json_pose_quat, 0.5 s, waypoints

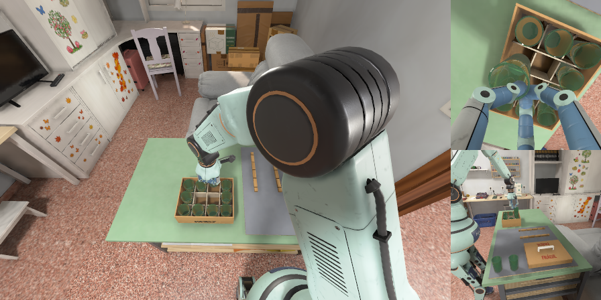R 384 292 962, 8 -1 -100, -99 13 -8, 0, tips 0 -8 146, 1 5 144, -6 3 146. Base. Camera 45 214 1567, 64 4 -77, 6 -100 0
{"arm": {"position": [0.384, 0.292, 0.962], "rotation": [0.027, -0.660, 0.750, -0.028], "gripper": 0.000, "thumb": [0.000, -0.008, 0.146], "index": [0.001, 0.005, 0.144], "middle": [-0.006, 0.003, 0.146]}, "base": [0.000, 0.000, 0.000]}

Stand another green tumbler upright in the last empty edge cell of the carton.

{"arm": {"position": [0.386, 0.295, 0.874], "rotation": [0.040, -0.659, 0.749, -0.050], "gripper": 0.029, "thumb": [0.001, 0.017, 0.128], "index": [-0.022, -0.013, 0.121], "middle": [0.019, -0.016, 0.122]}}
